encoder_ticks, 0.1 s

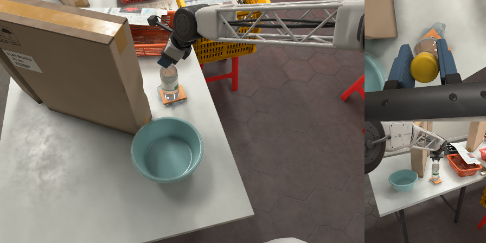R joints 10 41 15 58 21 38 142, 1226 -163 962, 53 13 -84, 25 -97 0, 31. Camera 831 368 1597, 30 -45 -84, -87 -49 -4
2158,2519,2214,2702,2289,2477,3667,31

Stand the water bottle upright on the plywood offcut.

2158,2520,2215,2702,2290,2476,3666,50
